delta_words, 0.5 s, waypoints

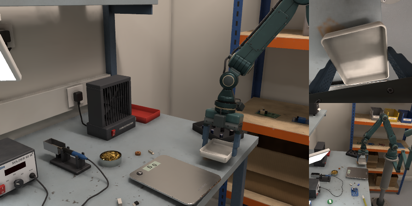R 208 445 882, -10 98 -14, 83 1 -56, 90. Camera 491, 0 32 95, 100 0 0

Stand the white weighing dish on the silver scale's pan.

R left 95 up 12 near 86 ccw 5 close 4
